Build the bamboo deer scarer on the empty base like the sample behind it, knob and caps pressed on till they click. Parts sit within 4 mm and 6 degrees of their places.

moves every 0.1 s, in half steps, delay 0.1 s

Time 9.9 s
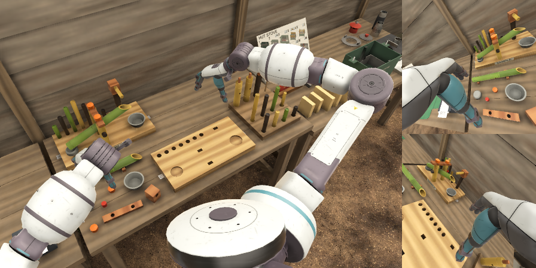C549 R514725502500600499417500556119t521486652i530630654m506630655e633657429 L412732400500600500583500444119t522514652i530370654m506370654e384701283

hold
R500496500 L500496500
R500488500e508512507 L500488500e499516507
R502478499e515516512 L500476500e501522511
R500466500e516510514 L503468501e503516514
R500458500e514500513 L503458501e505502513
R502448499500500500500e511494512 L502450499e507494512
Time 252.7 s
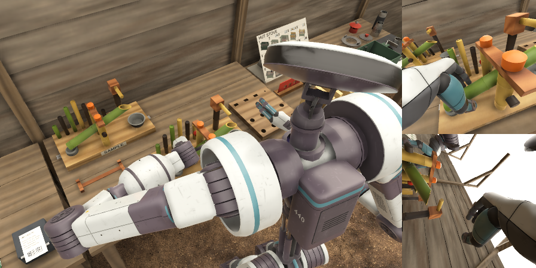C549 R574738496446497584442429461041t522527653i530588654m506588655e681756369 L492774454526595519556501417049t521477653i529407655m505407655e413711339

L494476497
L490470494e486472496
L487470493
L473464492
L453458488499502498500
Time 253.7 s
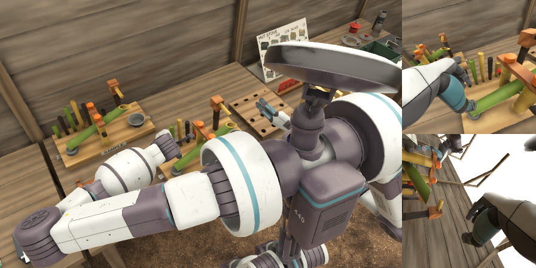C549 R574738496446497584442429461041t522527653i530588654m506588655e681756369 L474758449526595518555501416048t521477653i529407655m505407655e405689326

L461478494
L482490496
hold
hold
hold
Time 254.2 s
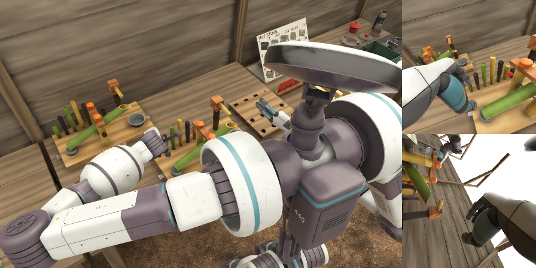C549 R574738496446497584442429461041t522527653i530588654m506588655e681756369 L465753448527595518555501416048t521477653i529407655m505407655e404680319

L500500500
hold
hold
hold
hold
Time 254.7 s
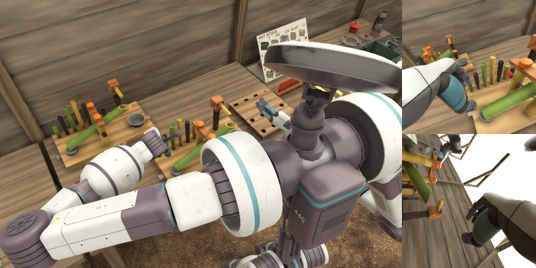C549 R574738496446497584442429461041t522527653i530588654m506588655e681756369 L465753448527595518555501416048t521477653i529407655m505407655e404680319

hold
hold
hold
hold
hold
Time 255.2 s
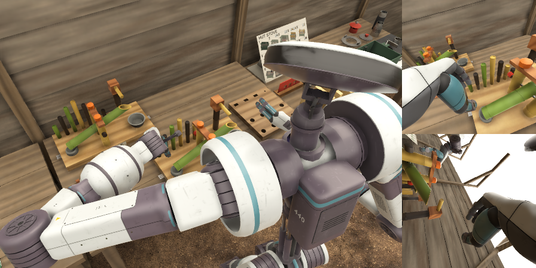C549 R574738496446497584442429461041t522527653i530588654m506588655e681756369 L465753448527595518555501416048t521477653i529407655m505407655e404680319

done
